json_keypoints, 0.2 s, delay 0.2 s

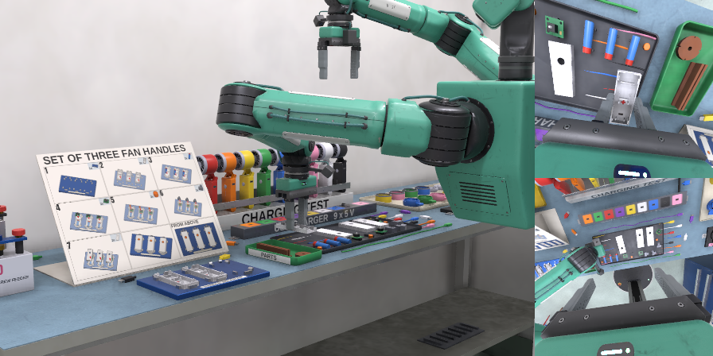R 536 35 1236, 0 0 -100, 0 -100 0, 110. L 546 181 856, 0 0 -100, -9 100 0, 37. Base. Camera -766 1496 1255, 73 -67 -15, -68 -73 0
{"right": {"points": [536.1, 35.5, 1355.6, 535.9, 100.3, 1235.5, 535.8, -29.7, 1235.7]}, "left": {"points": [545.5, 180.9, 975.9, 543.5, 209.0, 855.8, 548.6, 152.1, 856.0]}, "base": [0.0, 0.0, 0.000]}

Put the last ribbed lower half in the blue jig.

{"right": {"points": [536.2, 35.7, 1355.4, 536.1, 100.5, 1235.3, 536.0, -29.5, 1235.6]}, "left": {"points": [533.9, 223.7, 983.3, 519.3, 247.0, 863.5, 546.8, 201.4, 863.1]}, "base": [0.1, 0.0, 0.000]}
